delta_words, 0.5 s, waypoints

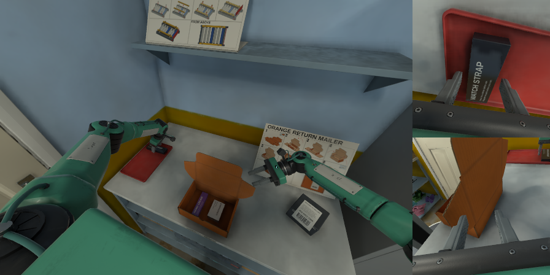R 206 588 392, -91 41 -10, -10 2 99, 45. L -333 737 733, -32 94 13, -36 1 -93, 63. Base. Camera 766, 0 66 75, 100 0 0

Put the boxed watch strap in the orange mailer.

R up 1 L down 7 away 1 tipaway 0 close 3 B500500500
